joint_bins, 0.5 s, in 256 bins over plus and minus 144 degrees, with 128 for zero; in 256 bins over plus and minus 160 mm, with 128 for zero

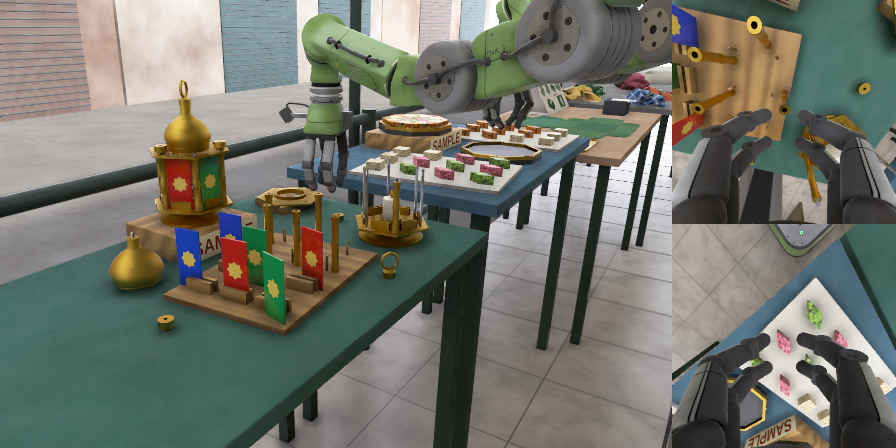R joints 40 -19 80 52 119 149 27, 391 -461 202, 0 0 -100, 61 79 0, 28, tips 19 -22 146, 18 22 146, -18 22 146, -18 -22 146. L joints -17 11 48 45 133 130 -104, 559 46 141, 0 0 -100, 27 -96 0, 28, tips 18 22 147, 18 -22 147, -18 -21 147, -18 21 146. Torso joints 791. Base. Camera -38 878 422, 54 -77 -34, -82 -57 0

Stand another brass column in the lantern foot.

128 128 128 128 128 128 128 58 128 128 128 128 128 128 128 128 128 128 128 128 128 129 124 128 131 124 131 26 128 124 127 128 133 127 128 133 127 128 123 127 128 128 128 128
